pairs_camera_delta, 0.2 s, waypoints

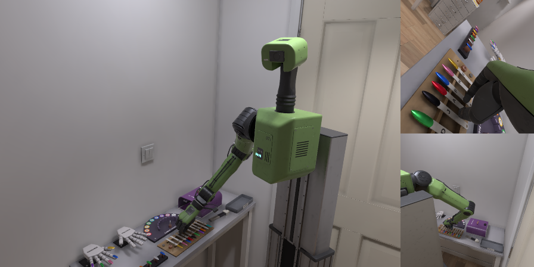R -88 490 1487, -34 86 39, -64 10 -76, 4, tips 15 33 125, 16 60 125, 6 44 74, -10 40 66. Base. Camera 902, 3 -96 -26

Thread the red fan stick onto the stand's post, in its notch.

position x=-1 y=+5 z=+1 rotation rx=+0.2 ry=-0.2 rz=+0.6 grip=+1 thumb thumb_x=+0 thumb_y=+0 thumb_z=+0 index index_x=-1 index_y=+1 index_z=+0 middle middle_x=+0 middle_y=+0 middle_z=+0 ring ring_x=+0 ring_y=+0 ring_z=+0 | base forward=+0 left=+0 turn_left=+0.0
